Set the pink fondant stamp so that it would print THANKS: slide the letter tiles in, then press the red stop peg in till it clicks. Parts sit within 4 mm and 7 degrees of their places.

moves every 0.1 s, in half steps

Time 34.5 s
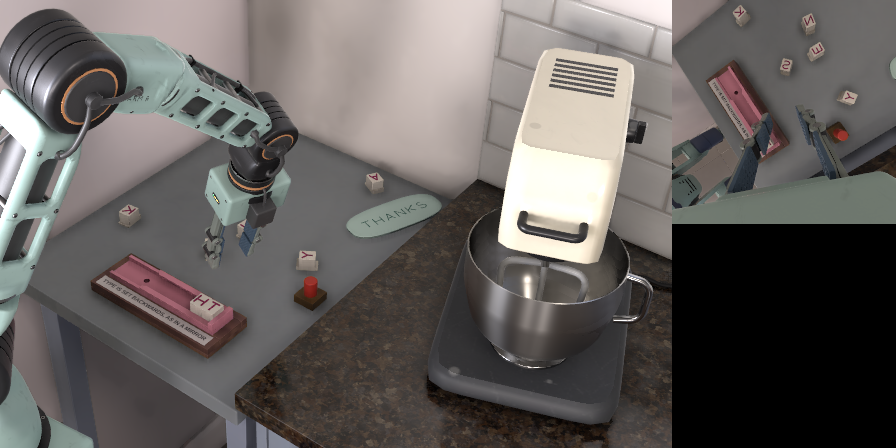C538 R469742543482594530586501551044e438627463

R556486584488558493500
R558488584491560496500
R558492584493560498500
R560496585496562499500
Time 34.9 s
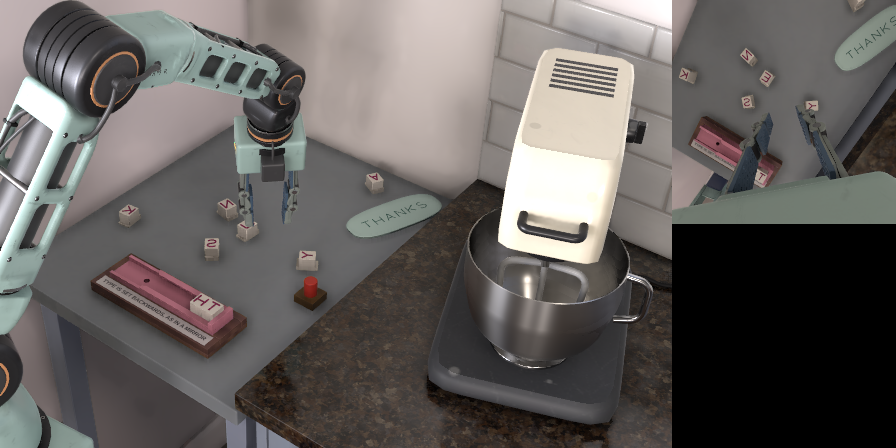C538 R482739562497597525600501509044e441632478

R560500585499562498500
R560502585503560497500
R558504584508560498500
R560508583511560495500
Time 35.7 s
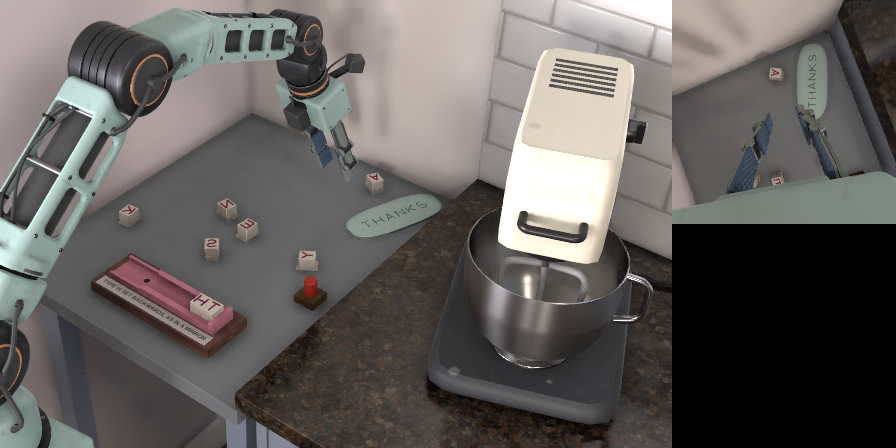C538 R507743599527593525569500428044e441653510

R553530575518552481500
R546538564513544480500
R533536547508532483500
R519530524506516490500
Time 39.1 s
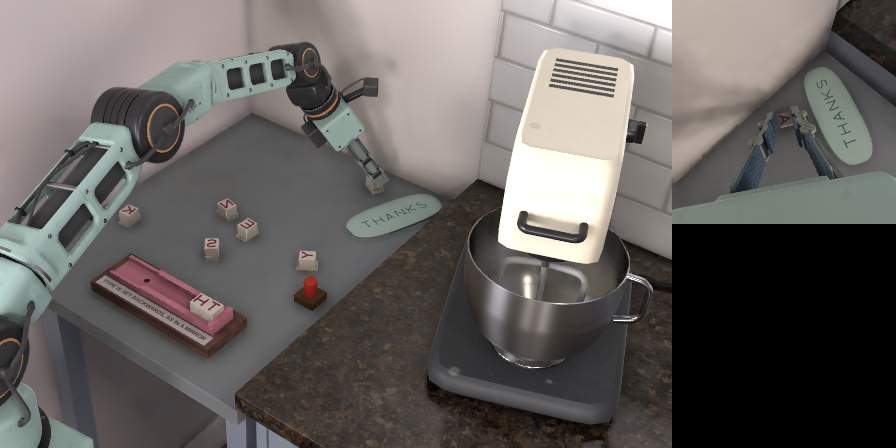C538 R522760616549585522541500409025e441682527

R497490497501498502490
R490478492499494502500
R467466471492478510500
R441456452488460518500
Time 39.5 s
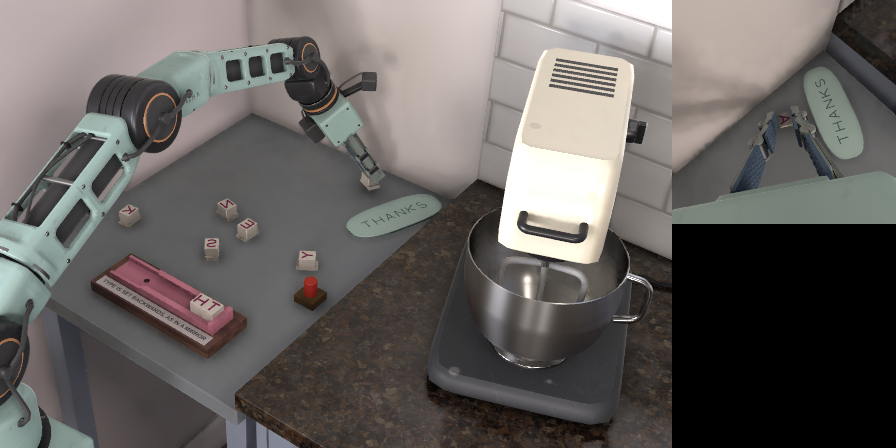C538 R519756613544587524548499412024e441674524

R421456436485448521500
R412466433482442519500
R407476432482440517500
R404480428483438513500
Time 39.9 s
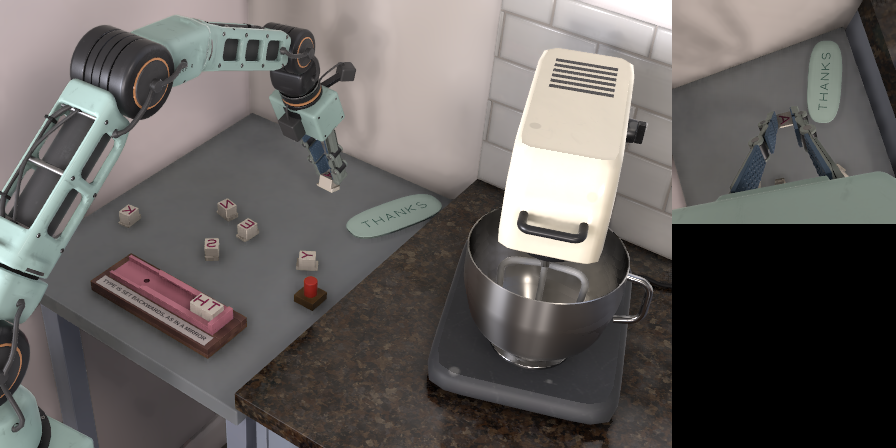C538 R500748599521594527580499440024e442652508

R402486427486436510500
R399488426488434507500
R401490425491434505500
R402494427496436501500
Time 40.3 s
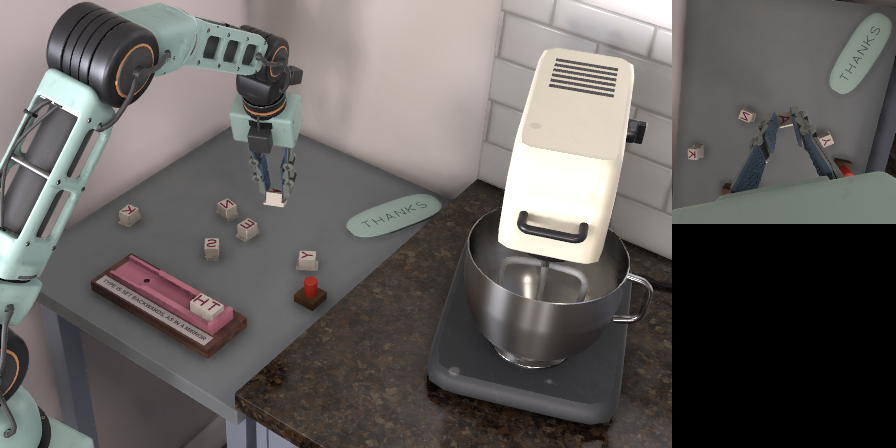C538 R479745583504596527599500485024e440638493

R402496427501436502500
R401498425505434503500
R403500424509434504500
R403504424512436507500e501476425
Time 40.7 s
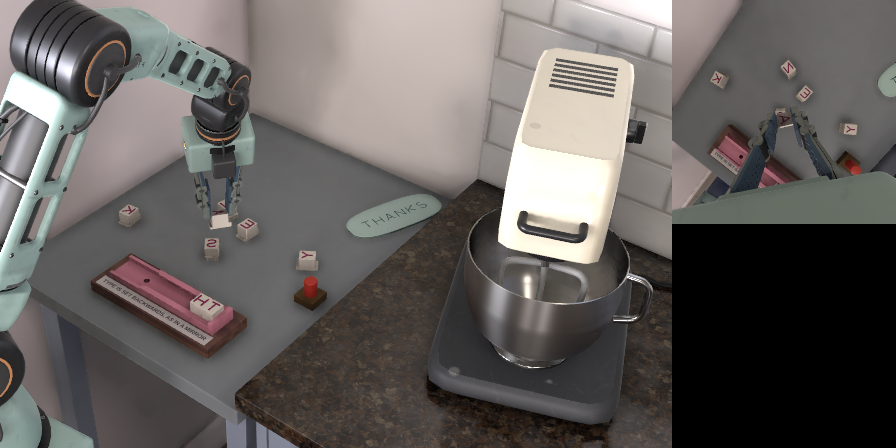C538 R457744567491595530595499533024e436629476

R406508428514438513500
R411510431517438516500
R417514437517442518500
R427518445515450519500
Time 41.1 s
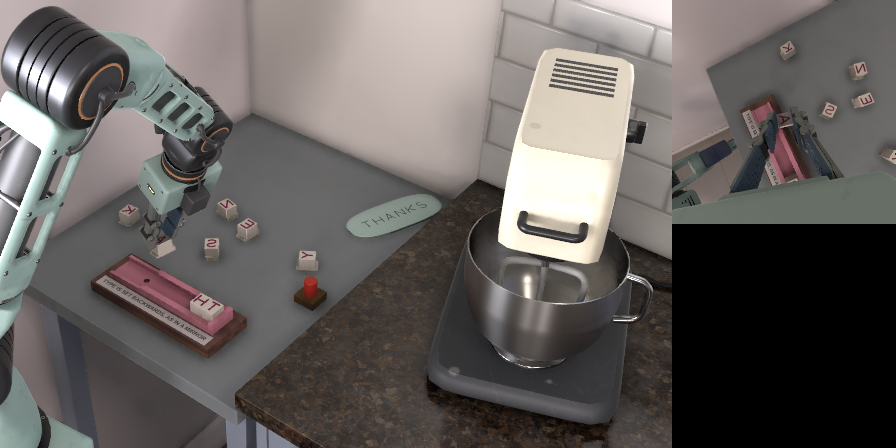C538 R438745551468589533571500571024e439627463

R456516466510468514500
R482512486504486507500
hold
R498502501
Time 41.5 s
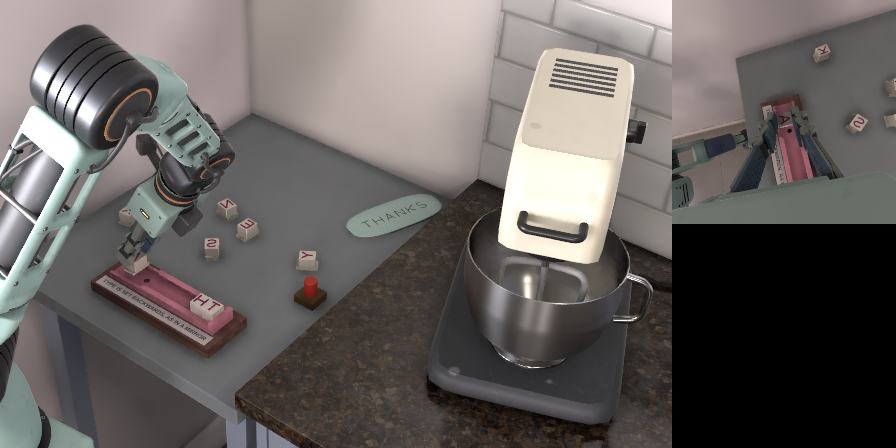C538 R432748547457585531559500580024e445630461

hold
hold
hold
R503504497503500503500
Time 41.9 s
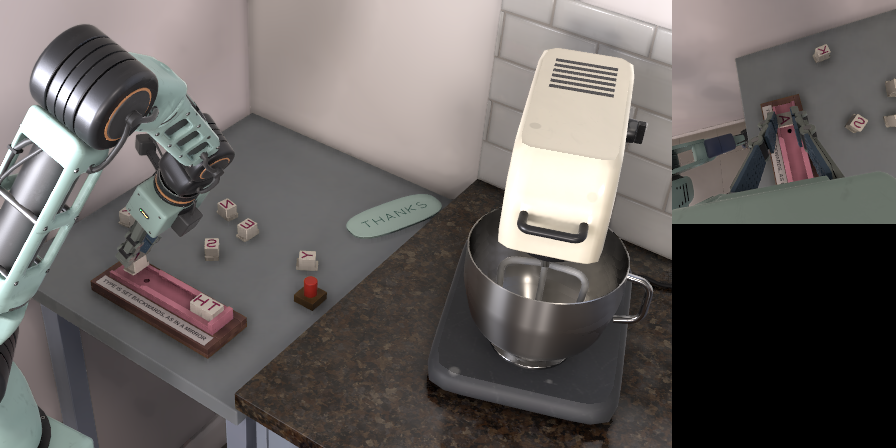C538 R432748547457585532560500580024e445630461

R505508497505500505500
R505510497
R501510498501500502500
R499510498501498502500
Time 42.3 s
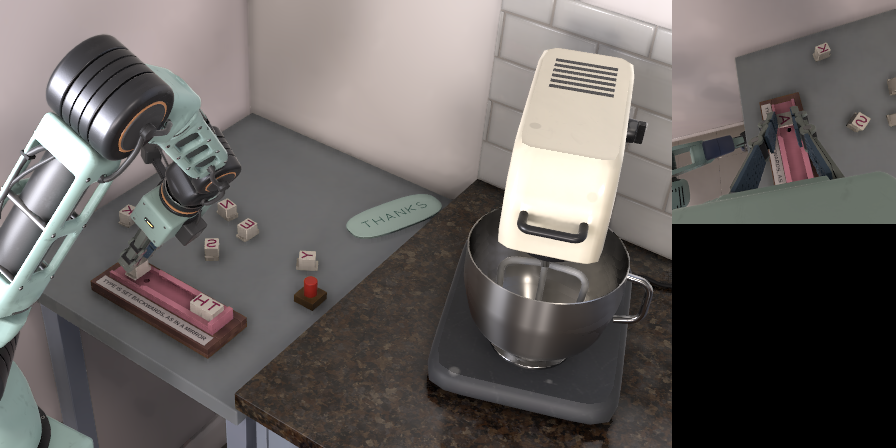C538 R432750546455583533559500580024e449632459

R504512499
R504512499500500500500
R504510499
R507506494
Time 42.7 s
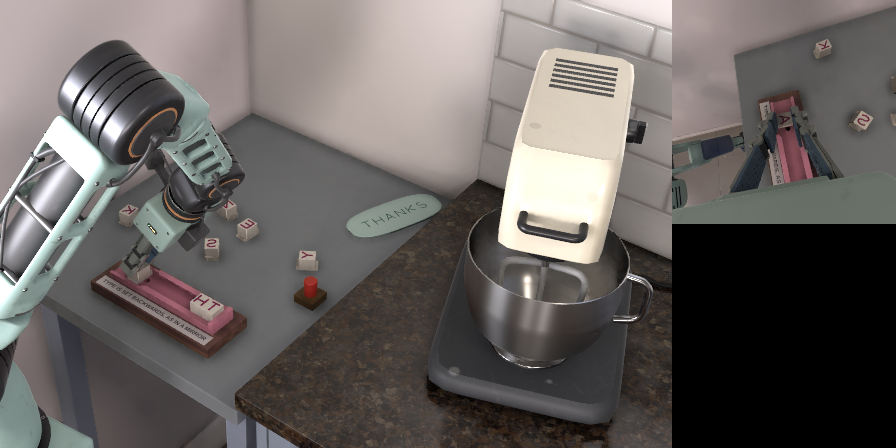C538 R433752546454583533559500581024e452633460

R513504488
R524504483
R533504477
R541504468
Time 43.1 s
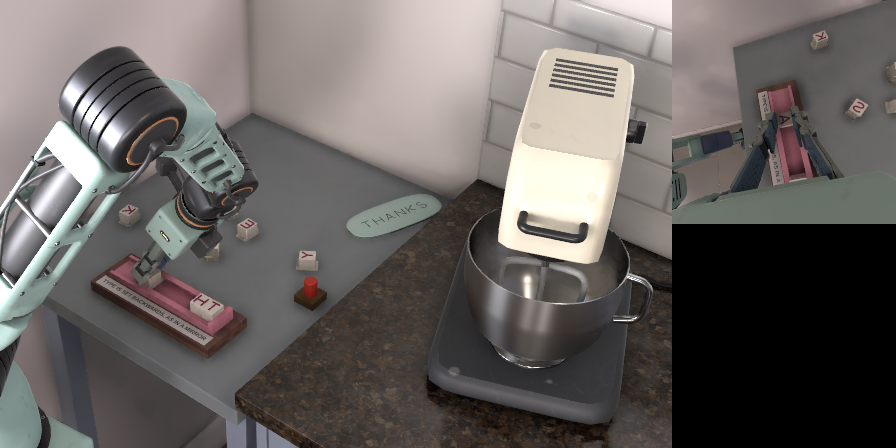C538 R439752542454582534559500581025e452634457

R548504464
R550504462
R550502462
R543502468
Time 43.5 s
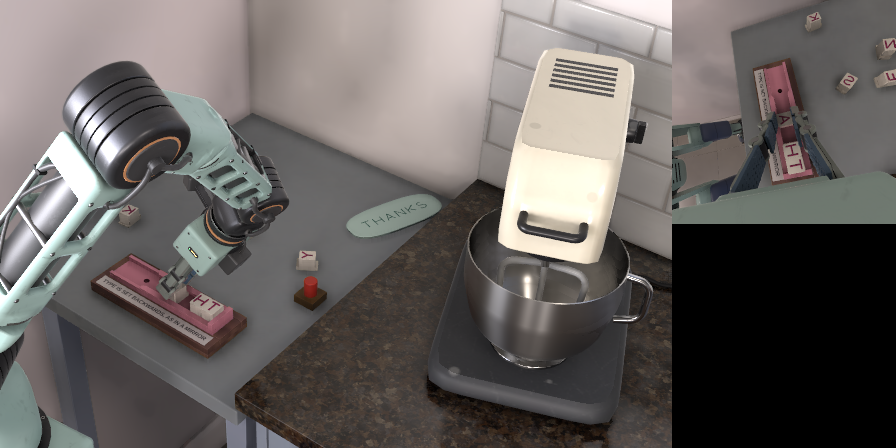C538 R449753534455582534559499581024e454634452

R534502474
R523502484
R512502491
R505502497
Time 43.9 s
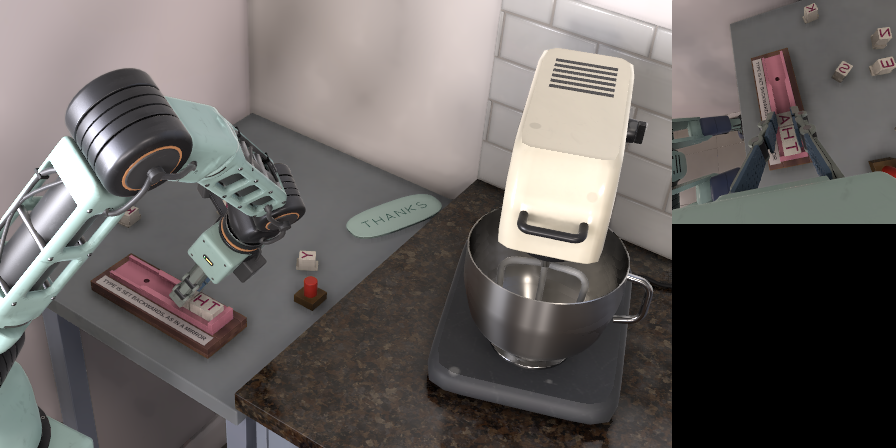C538 R454753531455582534559499581024e455635449

hold
hold
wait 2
R500502500500500500519
hold
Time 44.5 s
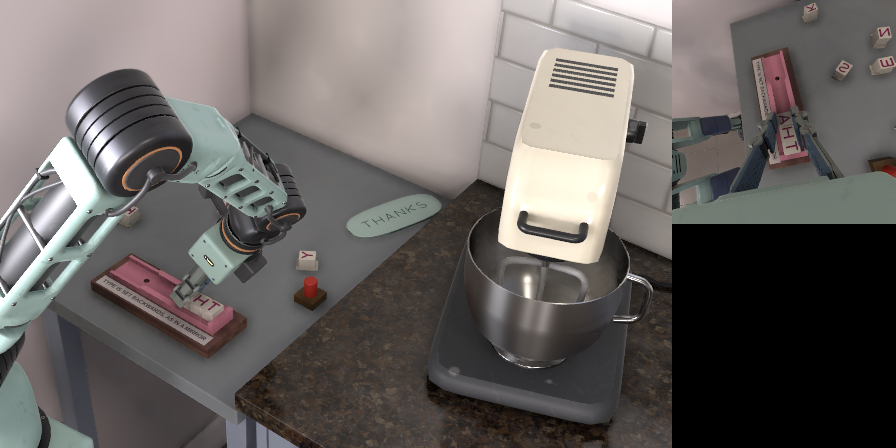C538 R454753530455582534559499581026e455635449

hold
hold
hold
hold
R501496502499502498500
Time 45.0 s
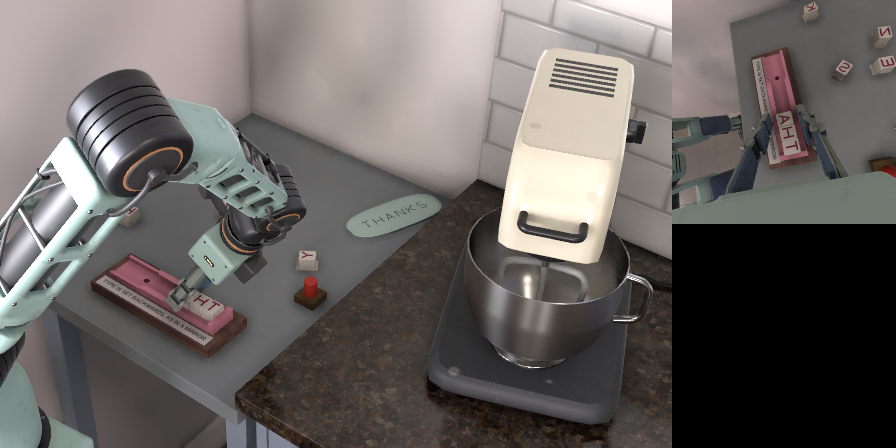C538 R454753530455582534559499581044e455635449

R499488504498504499500
R498480517495516497500
R502472537492534492500
R500472554488546487500
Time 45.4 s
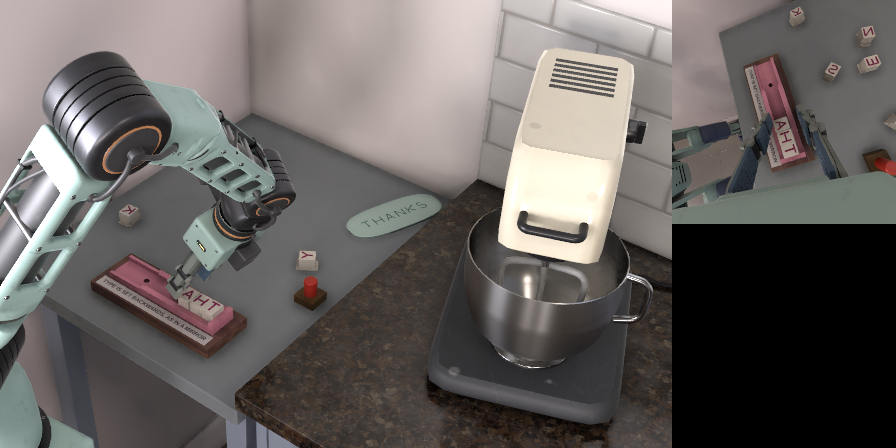C538 R454749535462585536570500572044e447630452

R501478564486554487500
R504484567487558491500
R504488569490560492500
R502492570490560494500
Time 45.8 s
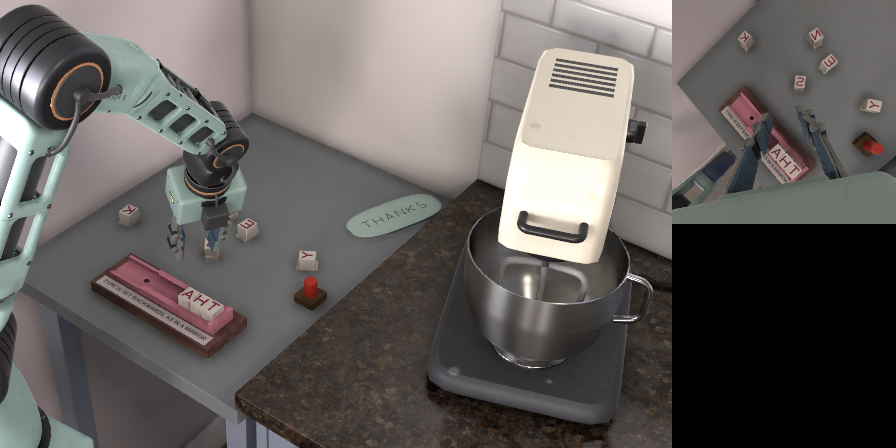C538 R454745549485591538593500536044e433625462

R503494572493562498500
R503496574496562499500
R505498571496562499500
R503502572498562501500
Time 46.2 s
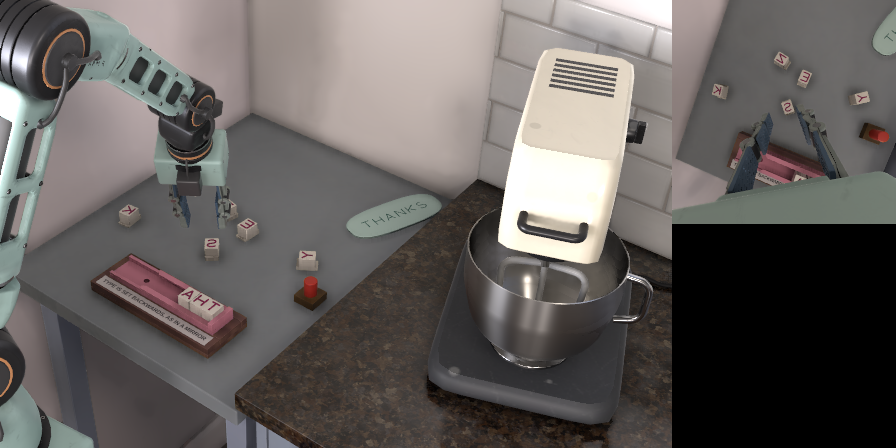C538 R455745565503594535600500491044e427625475

R501504574502562499500
R503508574506562498500
R503512574508562498500
R503518572507560496500
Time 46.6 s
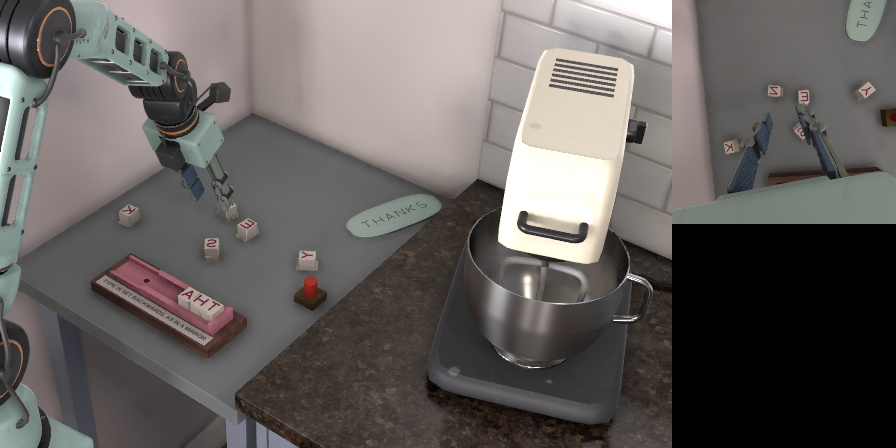C538 R456747581519593531585500447044e420630490

R503524565507554494500
R503526549507540494500
R502522524505522497500
R502512506
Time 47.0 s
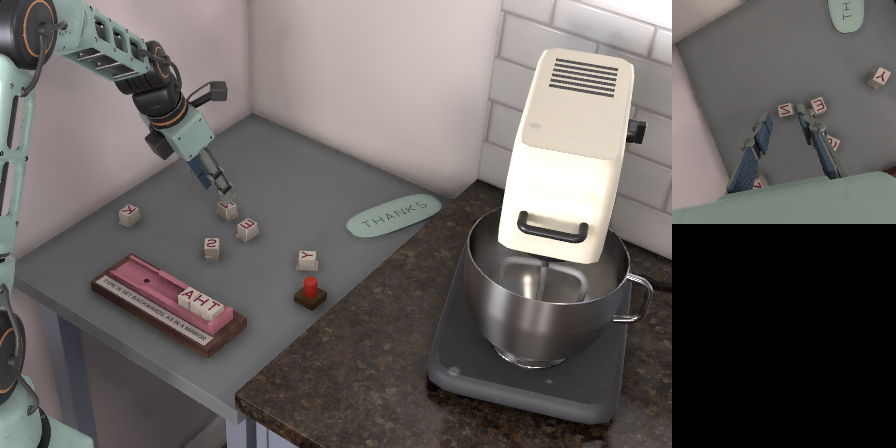C538 R456752592532591527566500425044e412636503

R500506500
hold
hold
hold
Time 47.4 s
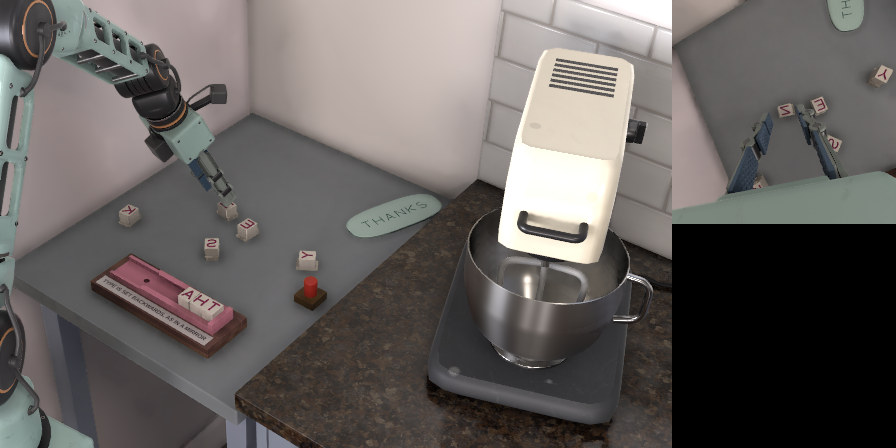C538 R457752592532591527565500424044e412637504

hold
R502508501
R507516504
R512522507
R512524507
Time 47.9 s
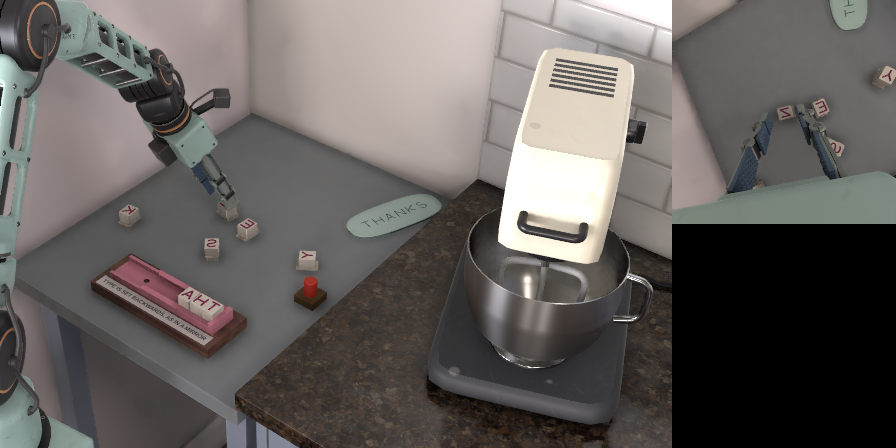C538 R458755592532591527565500424044e413638506

R508524506
R505518505
R505512503
R503506503
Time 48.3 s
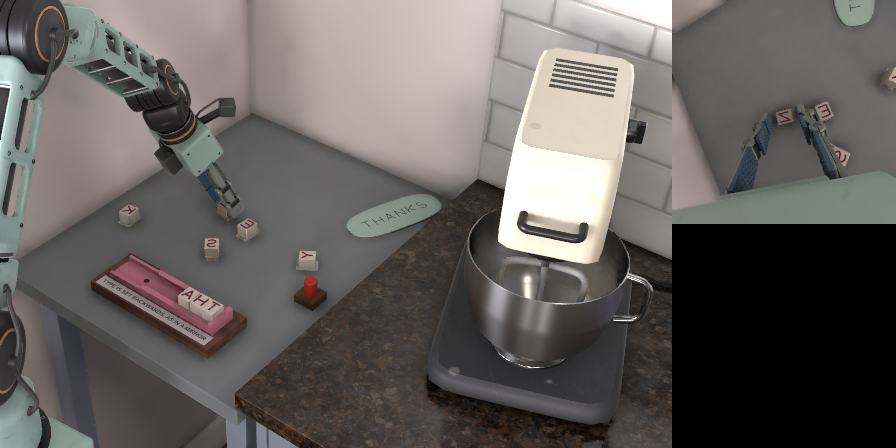C538 R460760593532591527565500424044e414641509

R501502502
hold
hold
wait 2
R500500500500500500475
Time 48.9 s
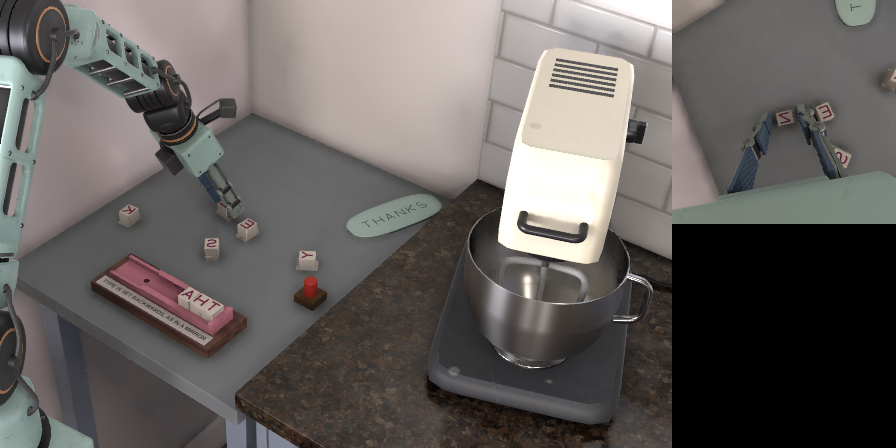C538 R460760594532591527565500424043e414641509

hold
hold
hold
hold
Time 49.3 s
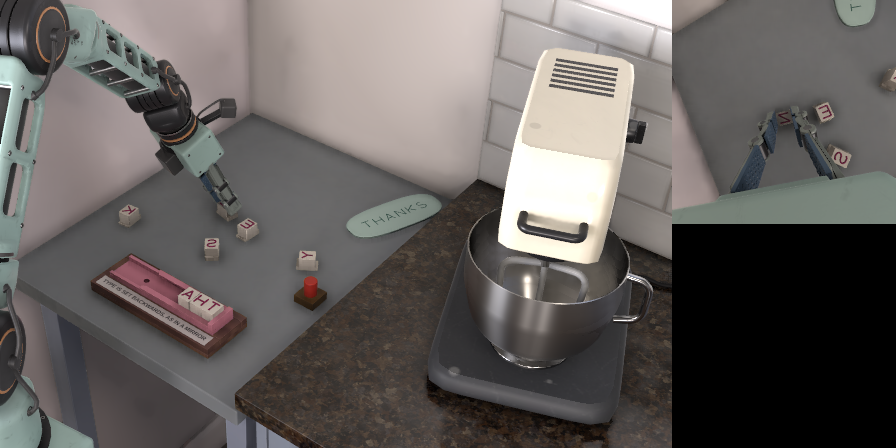C538 R460760594532591527565500424025e414641509

hold
R499494498500498500500
R499482496500496500490
R492468486497486503500
